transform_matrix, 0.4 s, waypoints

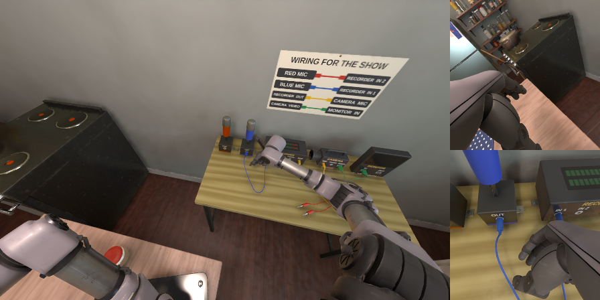R 458 -536 78, 32 52 -79, 7 -85 -52, 26, tips 15 27 124, 22 68 126, 5 67 125, -11 40 66, -27 38 59. L 586 204 310, 9 -4 -100, -93 -36 -7, 96, tips 15 12 123, 26 -105 124, 5 -106 125, -16 -106 122, -40 -102 103. Base. Head -46 49. Camera 214 -56 780, 46 -47 -75, -72 -70 0
right matrix: 0.945 0.071 0.319 0.458 -0.111 -0.849 0.517 -0.536 0.308 -0.524 -0.794 0.078; gripper: 0.026; thumb: 0.015 0.027 0.124; index: 0.022 0.068 0.126; middle: 0.005 0.067 0.125; ring: -0.011 0.040 0.066; little: -0.027 0.038 0.059
left matrix: 0.351 -0.932 0.087 0.586 -0.934 -0.356 -0.041 0.204 0.070 -0.067 -0.995 0.310; gripper: 0.096; thumb: 0.015 0.012 0.123; index: 0.026 -0.105 0.124; middle: 0.005 -0.106 0.125; ring: -0.016 -0.106 0.122; little: -0.040 -0.102 0.103
base: 0.000 0.000 0.000
head: -0.797 0.852

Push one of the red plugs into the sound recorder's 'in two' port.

right matrix: 0.899 0.409 0.157 0.437 0.321 -0.858 0.401 -0.513 0.299 -0.310 -0.903 0.074; ring: -0.012 0.041 0.066
left matrix: 0.352 -0.932 0.088 0.586 -0.934 -0.356 -0.041 0.204 0.069 -0.068 -0.995 0.310
